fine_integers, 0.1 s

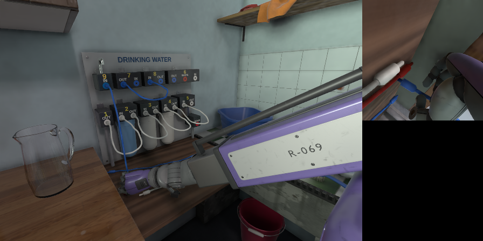R 696 212 53, 97 -5 -24, 1 98 -19, 3, tips 18 32 103, 18 64 104, 6 36 86, -8 31 78, -18 32 70. Base. Camera 128 370 462, 77 -56 -31, -60 -80 -3
69569,21166,5334,-1273,18096,-1745,266,1784,3211,10328,1818,6350,10410,588,3605,8629,-832,3133,7798,-1849,3218,7015,0,0,0

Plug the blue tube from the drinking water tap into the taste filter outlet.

70404,21145,5065,-1296,18098,-1766,138,1789,3258,10313,1833,6151,10391,589,3597,8708,-932,3134,7801,-1745,3218,7052,2,0,0
